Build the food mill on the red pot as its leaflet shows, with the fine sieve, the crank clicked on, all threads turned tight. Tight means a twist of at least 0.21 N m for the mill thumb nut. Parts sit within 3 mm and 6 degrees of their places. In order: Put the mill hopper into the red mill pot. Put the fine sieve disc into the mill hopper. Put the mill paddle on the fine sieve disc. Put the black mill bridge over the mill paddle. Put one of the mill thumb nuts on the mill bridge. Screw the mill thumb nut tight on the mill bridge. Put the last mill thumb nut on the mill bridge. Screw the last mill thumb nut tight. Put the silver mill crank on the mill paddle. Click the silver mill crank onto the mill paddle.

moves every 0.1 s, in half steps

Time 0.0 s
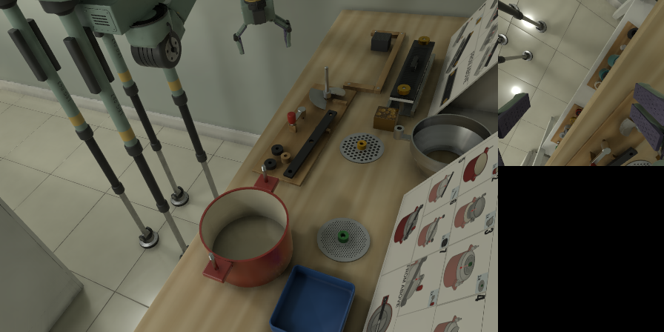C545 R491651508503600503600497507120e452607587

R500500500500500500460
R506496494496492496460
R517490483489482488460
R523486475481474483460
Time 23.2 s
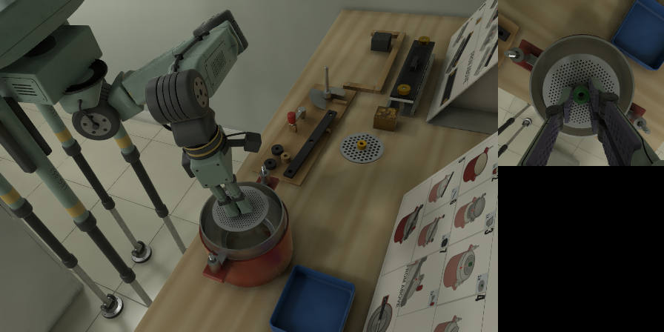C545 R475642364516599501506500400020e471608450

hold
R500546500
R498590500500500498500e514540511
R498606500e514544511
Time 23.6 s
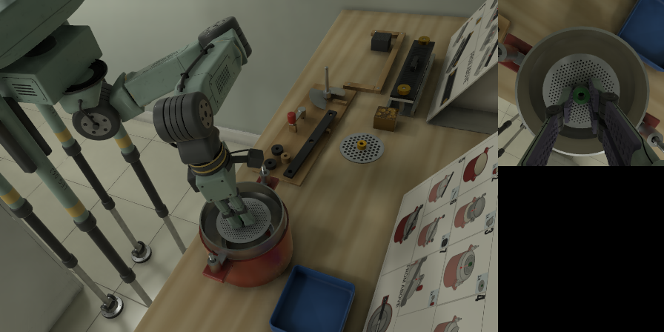C545 R475654364517599502506501400020e472612451

R498580498e510534508
R498554498
R500534500
R500522500
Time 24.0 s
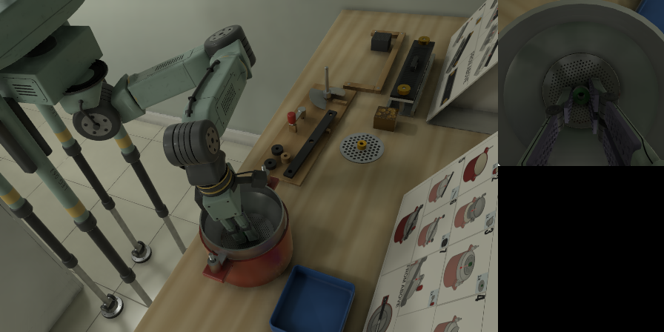C545 R475665364517599501506500400020e474618452

R500516500500500500516
R500508500
R500504500
hold
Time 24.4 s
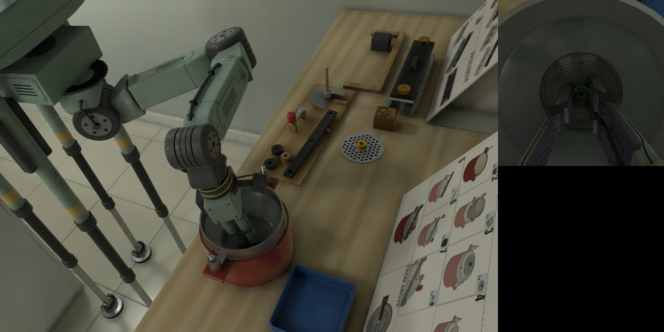C545 R475666364517599501506500400020e474619452

hold
hold
hold
hold
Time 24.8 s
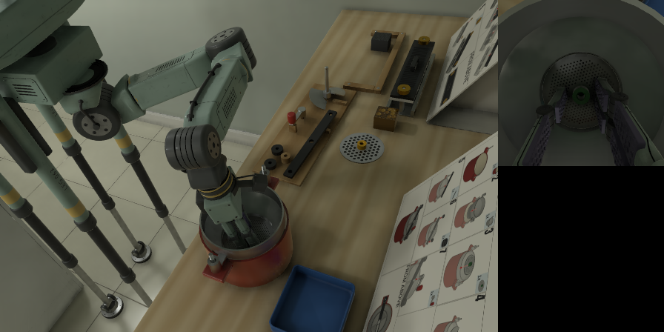C545 R475666364517599501506500400036e474619452

hold
hold
R500454500
R500408500e488454494
R500378502e482438491
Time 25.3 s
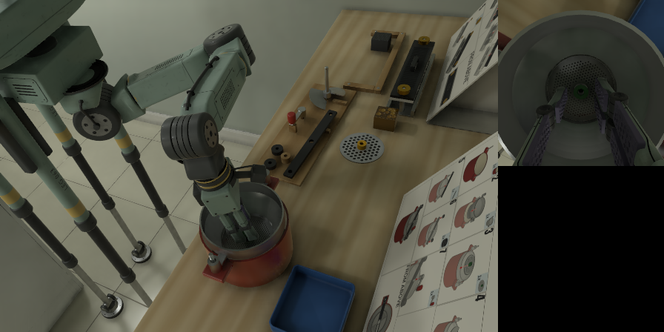C545 R475657364517599501506500400036e473615451

R502386506500498498500e480442493
R511396518492492492500e479450517
R520416537487484483497e480462547
R533440565483478477500e479478581
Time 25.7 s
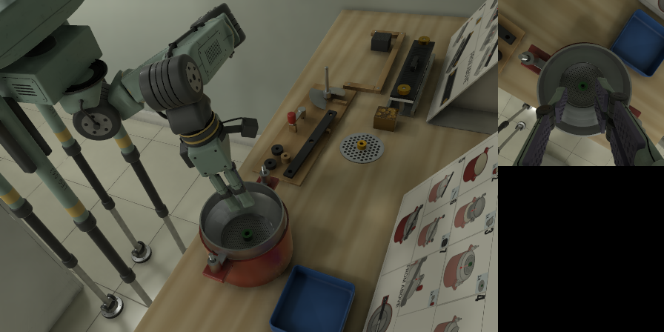C545 R477636367523597497511495401036e469605455

R543468584483476475500e478494601
R550488596485478473500e473508611
R552496604487478471500e469516613
R552500608491478472500e463520609
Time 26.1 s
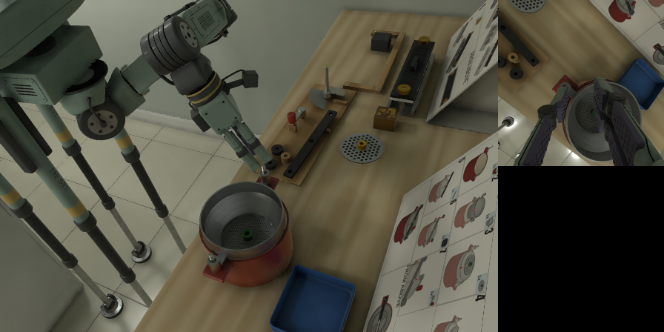C545 R486632386542591492524480405033e464606477

R554500606493476472500e460520600
R554502606497476472500e456518590
R550502604501476474500e455514576
R548504602513474483500e460496552
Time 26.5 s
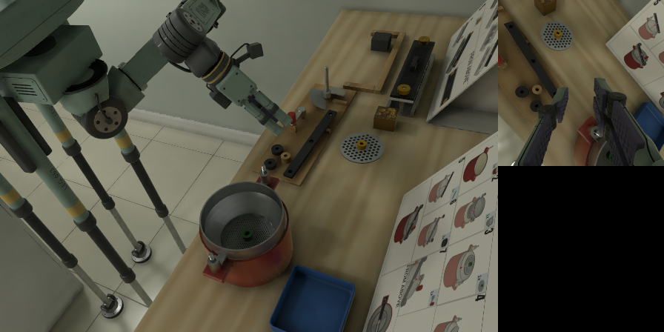C545 R497632408559580497535471411033e455610496

R544506596522472493500e471482525
R544508594528470499500e478472511
R546510600528468499500e480476509
R546510602526470499500e480478509
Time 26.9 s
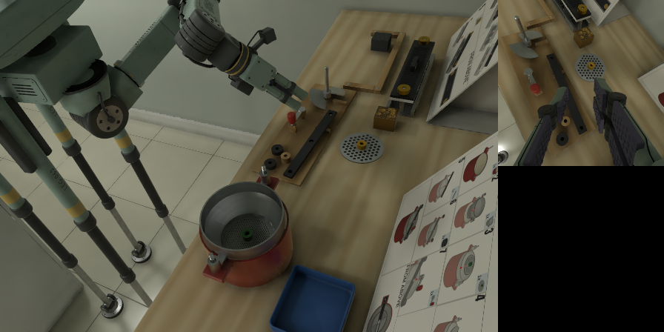C545 R506634428560577523552484416033e449606500

R548510606526470497500e480482511
R548510608524470497500e482486511
R548510606522470495500e484490509
R550512606520470493500e486494509
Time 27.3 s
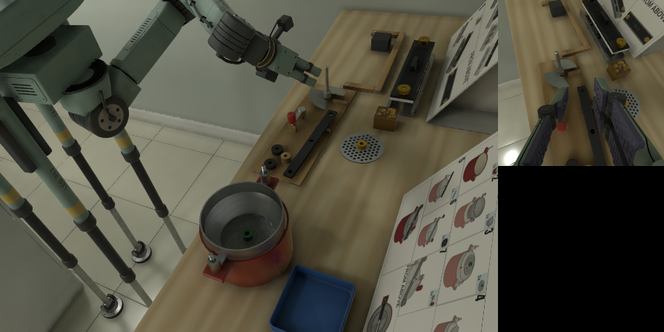C545 R516636450554570547568496427033e445603503

R548518604520472493500e490498508
R544540596518472491500e502508504
R537556582516472489500
R524544549512482493500
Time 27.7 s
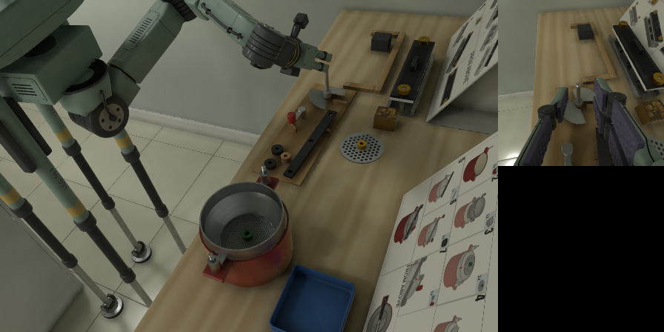C545 R524643470546560565582500442033e445605504

R509518516
hold
hold
hold
hold
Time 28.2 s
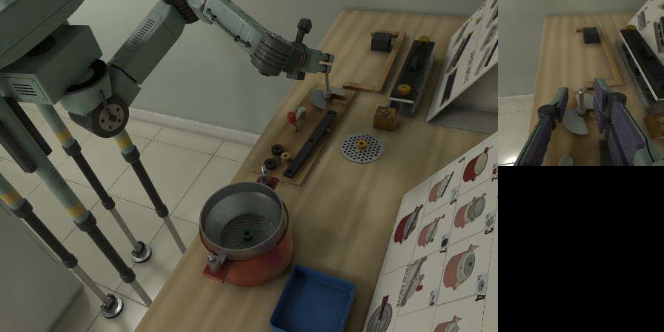C545 R526645472545557568583500444033e446606504

R500500498
R502500498500498500500
hold
hold
hold
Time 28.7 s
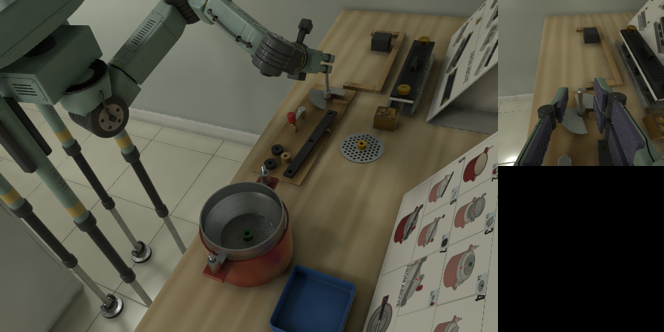C545 R526645472545557568583500445033e446606503

R509536516502500498500
R519568531504500498500
R523576535
R519552527
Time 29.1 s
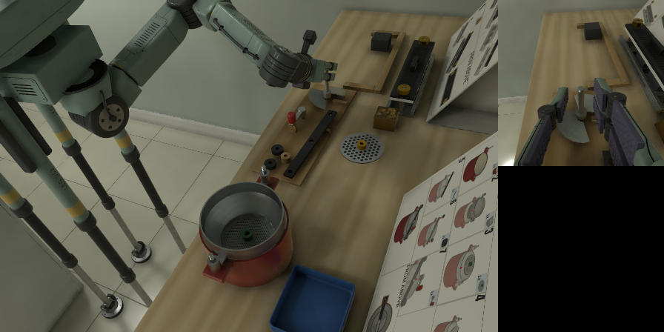C545 R529656476545556570584501445033e447611505

R513532519
R507518512500500500467
R504508506
R502504502
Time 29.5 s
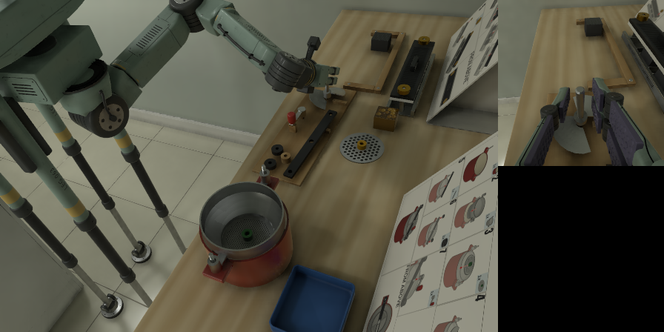C545 R531660479545556570584501445025e447614506

R500502500
hold
hold
hold
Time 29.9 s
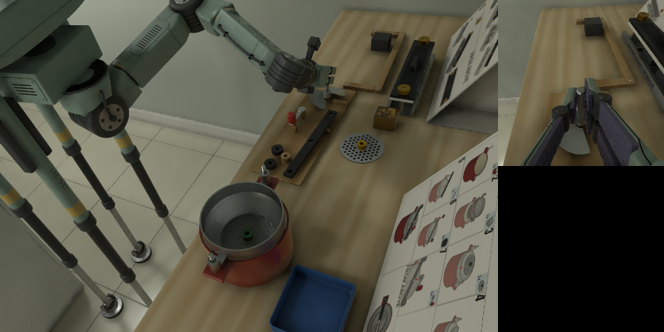C545 R531661479545556570584501445009e447614507

hold
hold
R498500502
hold
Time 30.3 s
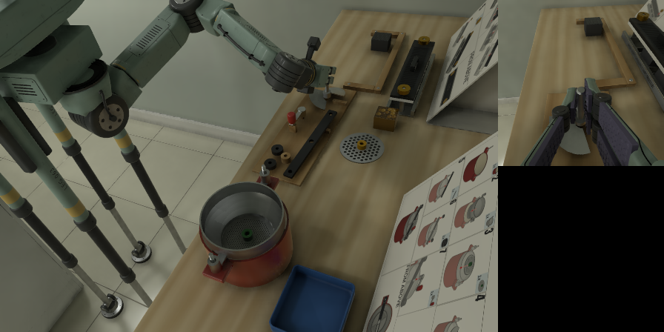C545 R531661479545556570584501445008e447614507

hold
hold
R500478500e496484496
R500454500500502500500e488468496
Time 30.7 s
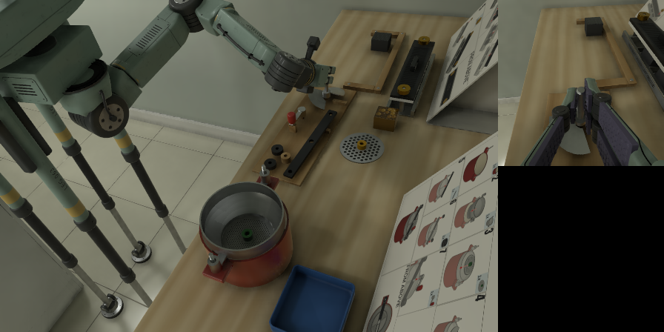C545 R531660480545556570584501445008e447613507

R500422498498510504500
R498404494494518510500
R489398476491526514500
R478410453489530516500
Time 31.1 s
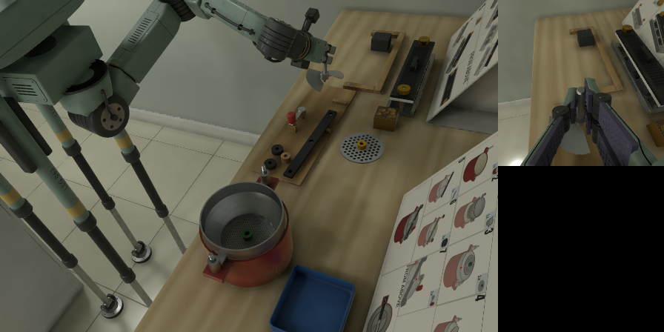C545 R530642478549561562577503436008e441605508

R465436424491530514500
R458458408492530512500e496478490
R452470398492530510500e503482486
R452472400492530510500e507486484
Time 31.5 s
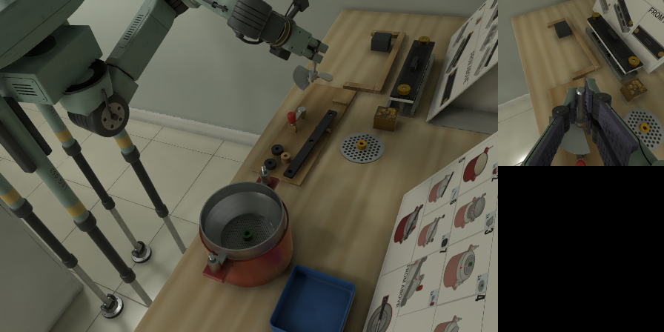C545 R522631460555569546561505421008e439600507

R452474398494530510500e511488482
R452472396494532508500e515490479
R452472396494532506500e519492477
R452472398494532504500e519492477
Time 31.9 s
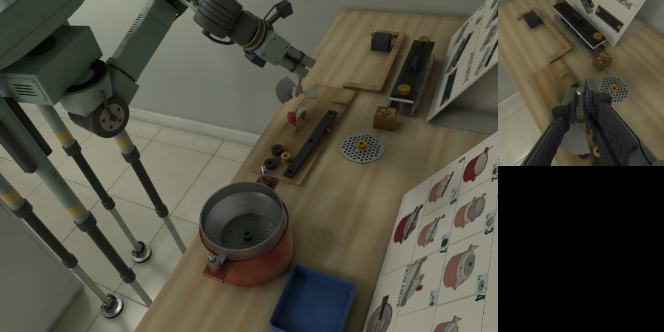C545 R512625439560574530541504409008e441598503

R452472398494532502500e519490473
R450472398494532502500e521490469
R450474396494532500500e523490465
R452478398494532498500e524490463
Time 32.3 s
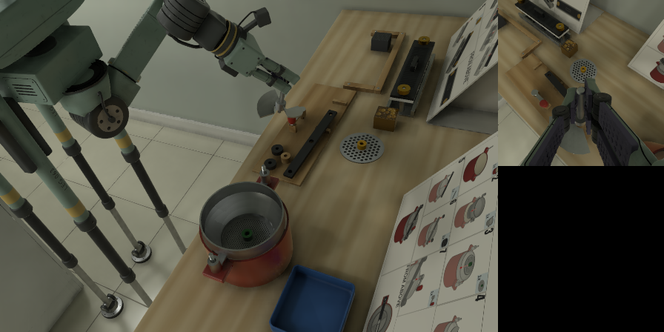C545 R502620419564575514520500402008e446595496

R452486394496534496500e530496459
R450492394496534494500e548516450
R450498396496532494500e550520446
R450500394496532492500e540508444
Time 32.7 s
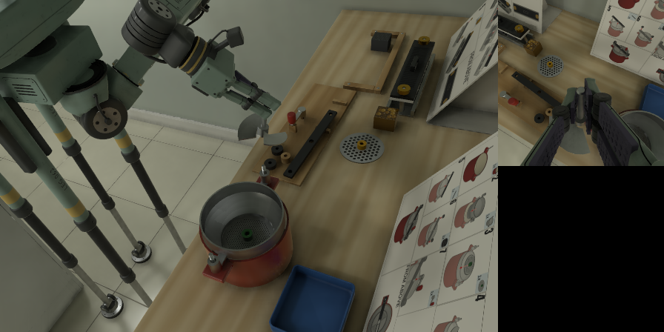C545 R492618397568573496497497400008e454597487

R450500396496530490500e530496441
R450498396496530490500e541512432
R450502396496532488500e541518428
R452510398497532486500e531512435
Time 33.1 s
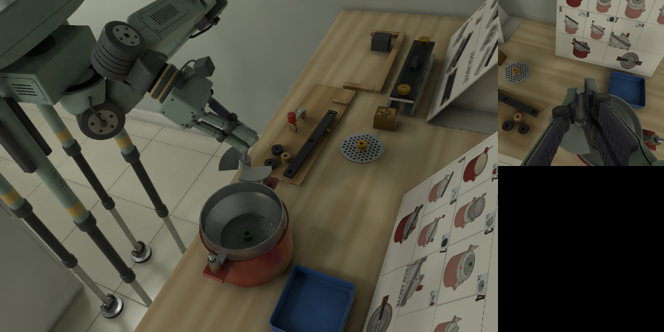C545 R482618376571567480475497403008e461598473

R461538418497532484500e524520461
R474568447497530484500e537560482
R489588474496522488500e536574495
R496588492
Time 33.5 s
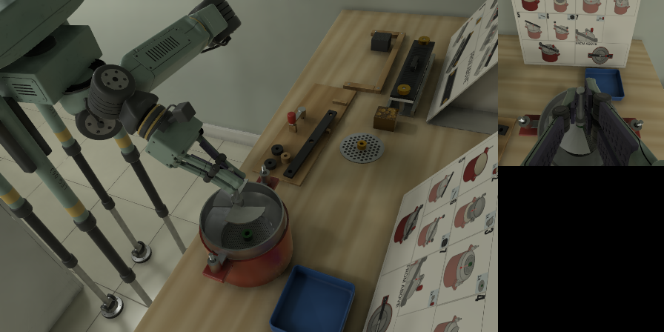C545 R476629363572559464457498410008e468607467

R498556500
hold
hold
hold
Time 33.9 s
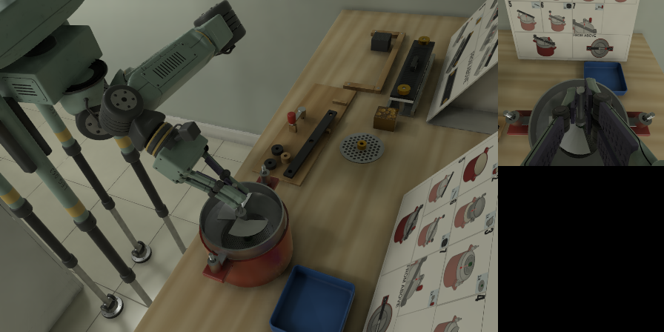C545 R476637363572559463456498410008e469610467

hold
R500532502
R500562502
R500562502
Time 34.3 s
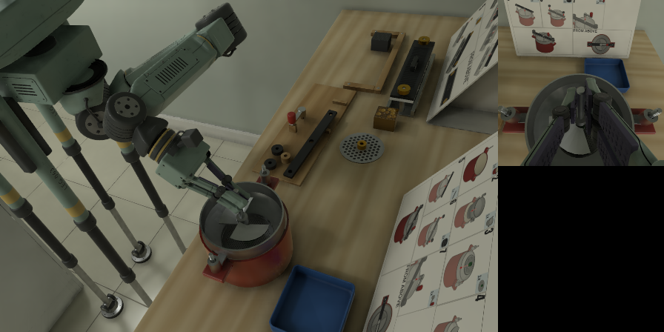C545 R476642363572559464456499410008e470613467

R500540500
R500524500
R500518500
R500518500
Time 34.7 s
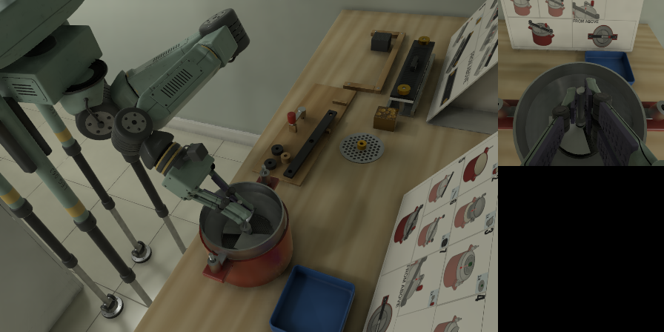C545 R476649363572559463456498410008e471616467

R500516502502500500525
R500510500
R500506500
R500504500
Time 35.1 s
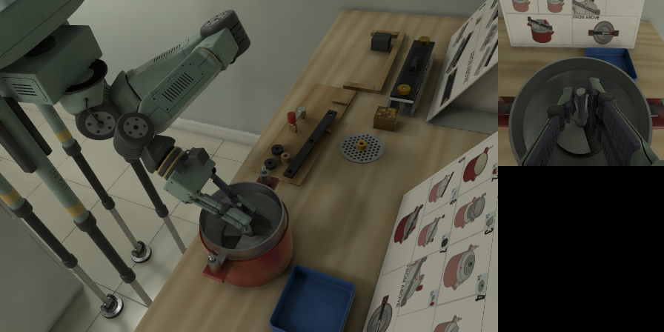C545 R476651363572559464456499410021e471616467

hold
hold
hold
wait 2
R500454500
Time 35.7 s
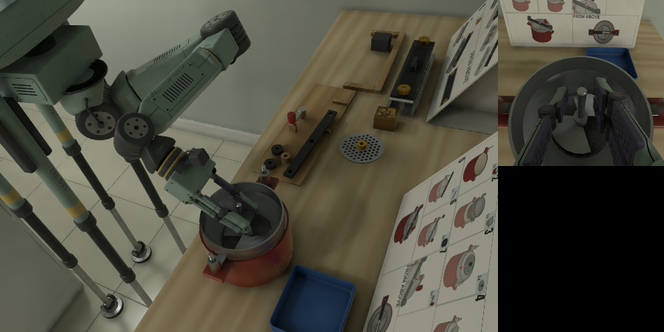C545 R476652363572559464456499410033e471616467

R502414502498500502500
R502414506488500507500
R504444510477500515500
R505466514471500521500
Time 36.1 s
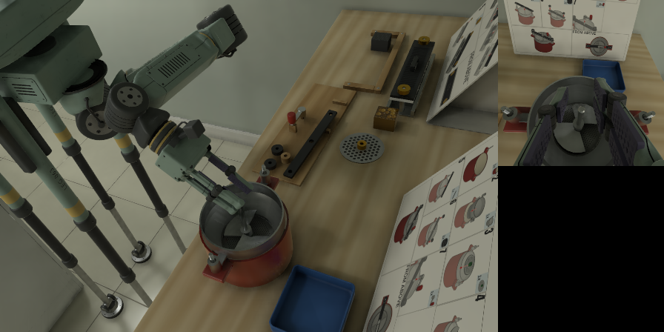C545 R476637365569560459456490411033e469615471

R507470518469498523506
R509472526471492521500
R514476541473484519500
R522482559479476515500e482522549
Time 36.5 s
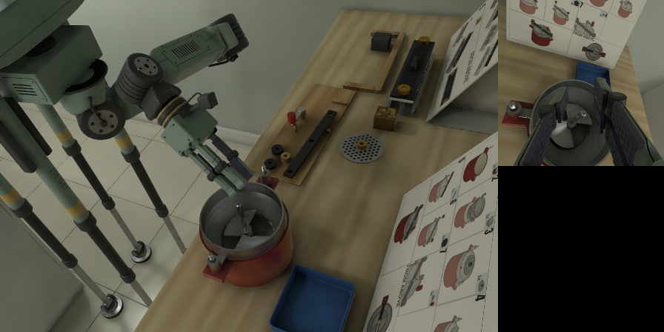C545 R478631370563560451464466413033e468625480

R529488575483468513500e476512557
R531494585488466511500
R530500589488464509500
R532504593488464507500
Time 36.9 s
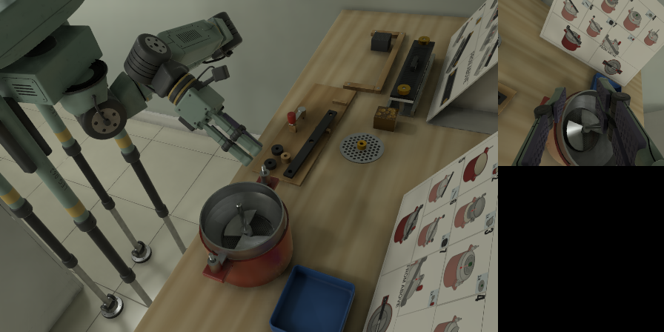C545 R484630387568561459488454412039e463629492

R532506589488464507500
R532512589488462507500
R531520585488462507500
R531528585486464505500e458528550
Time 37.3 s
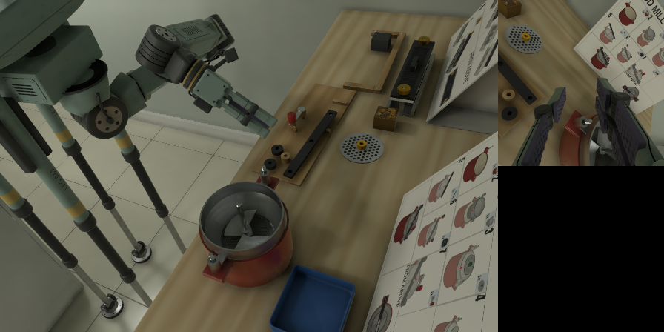C545 R490632405574561472513446417039e456635503

R529534581486464505500e445510562
R527542577488464507500e446502556
R525546573492466512500e458510540
R523548569491468518500e471520525
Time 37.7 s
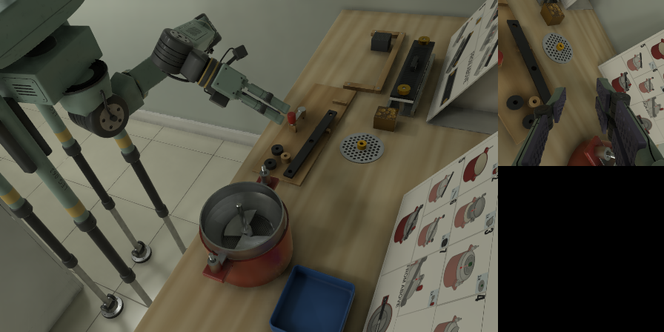C545 R496640421576563484535440428039e446638513

R523544567491468520500e469506527
R521542565489470522500e461492530
R518540559487472521500e465498527
R511524536491484514500
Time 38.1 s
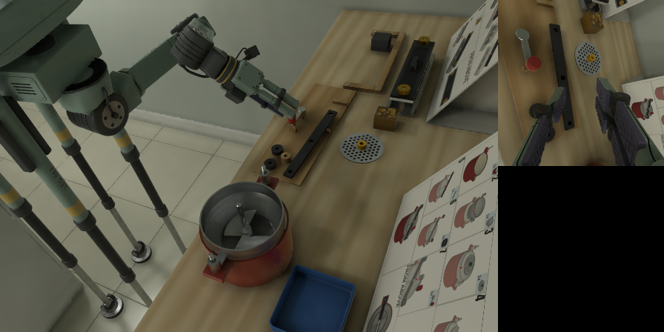C545 R500649434568573494557441443039e439639519

R503510514496494506500
hold
hold
hold
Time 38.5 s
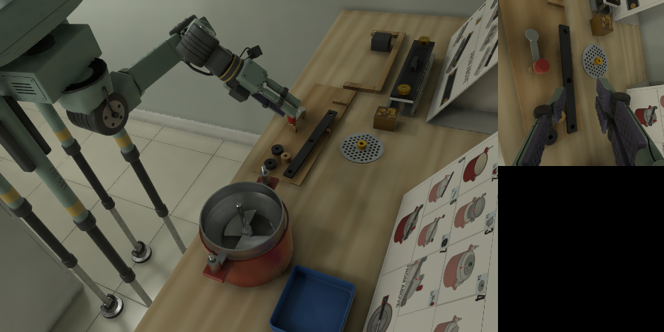C545 R501650436567574495560442445039e438640520

R514512499505498514500
R528526495509498528500
R534532493509498536500e537458468
R534532495509498536500e531446467
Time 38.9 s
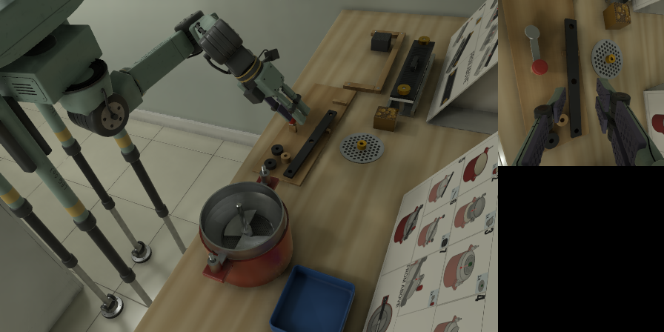C545 R506655435551586500571458444039e444635515

R532528497509498534500e531452465
R532530495511498534500e536456459
R530534495511498536500e536456455
R524534497509498534500e534470457
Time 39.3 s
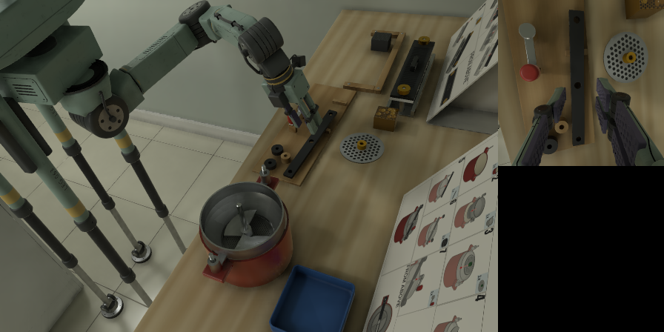C545 R513662435527596507580481443039e451626507

R518538499509498534500e534472453
R510542498509498532500e530476457
R506548500507498522500e519490473
R502548500e510510490
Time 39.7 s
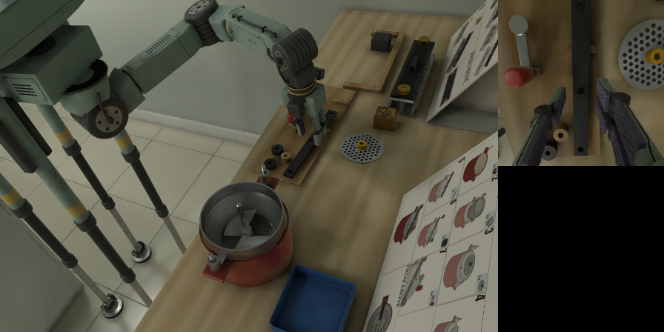C545 R515671434508599512583500444039e456621499

R500540500
R500524500500500500460
R500514500
hold
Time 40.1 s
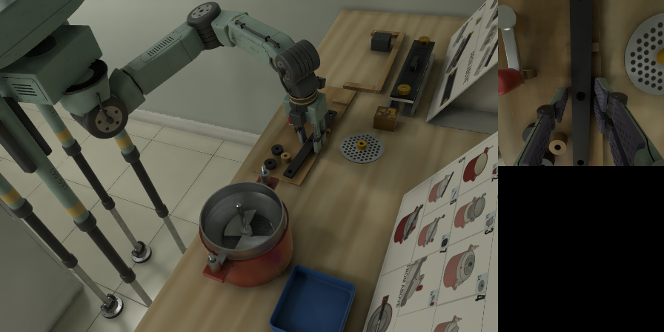C545 R515676434508599512583500444031e457624500

hold
R500500500
hold
hold
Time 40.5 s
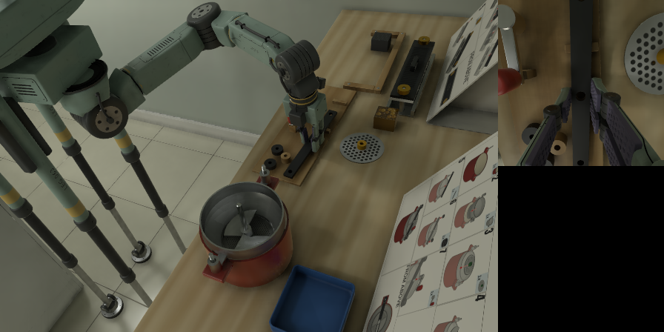C545 R515676434508599512583500444024e457624500

hold
hold
R500478500
R500450500
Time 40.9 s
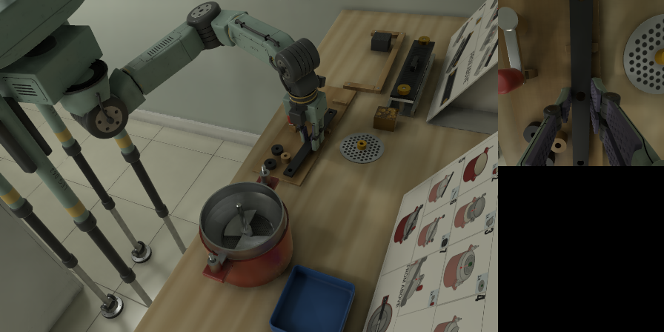C545 R515673434508599512583500444023e457624499

R500416498e494454490
R496396496500498500500
R493382486498496500500
R487388473498496502500e501446468
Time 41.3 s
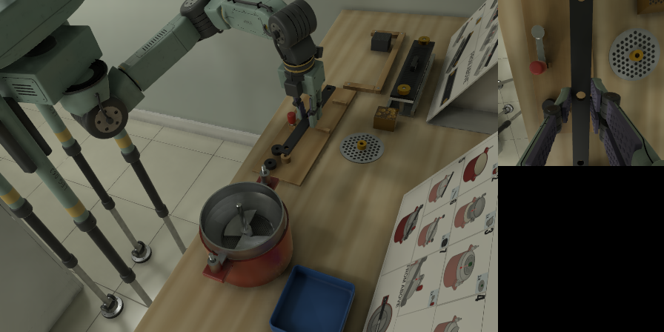C545 R514652433508599511583499445023e456614497

R480394455498496502500e506440454
R473402437500496502500e508444446
R463422418500496500500e515454439
R460446406498496502500e517462435
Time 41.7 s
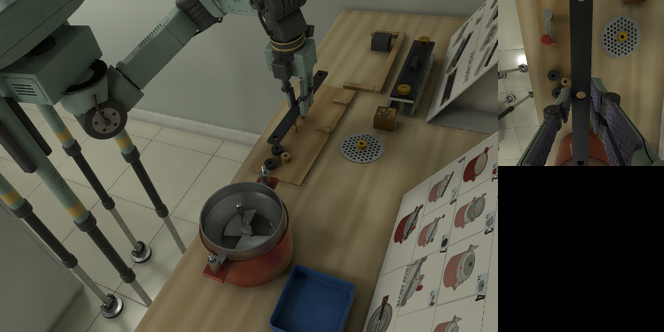C545 R508634419507599511585500447023e458603486

R454470396498494502500e519472435
R450488392498494502500e521480431
R450498390498496500500e519486431
R450500390498496502500e517488427
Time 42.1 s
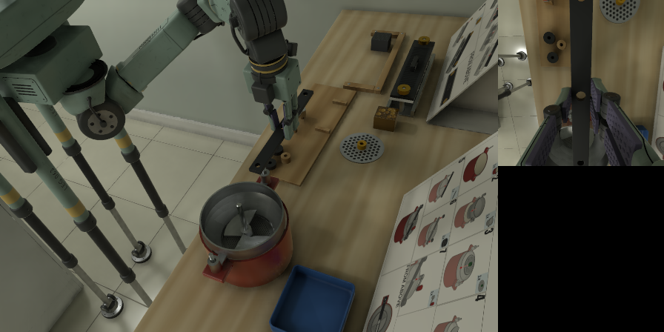C545 R498631397506599510587500450023e462599472

R451500388496496502500e515486421
R450500390496496502500e513490418
R450502392498496500500e509492416
R452506392498496500500e508496414
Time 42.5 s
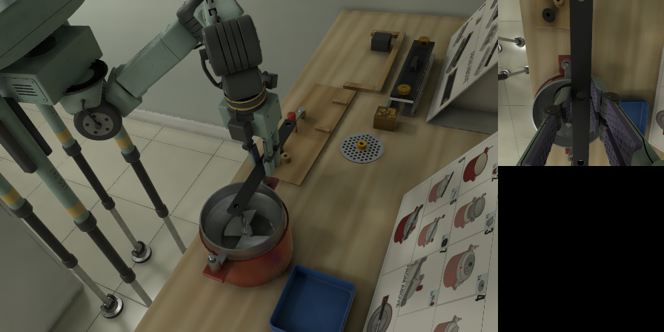C545 R488631374504599509588500453023e465596455

R456522400498496502500e507504422
R463538416496494502500e509512438
R478532451
hold
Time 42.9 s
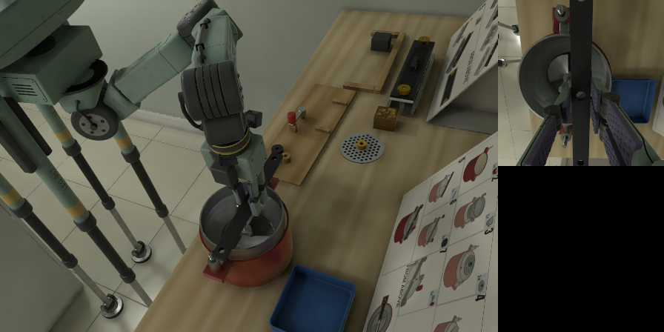C545 R482637360503600508590501456023e466598442

hold
hold
hold
hold
R477504513
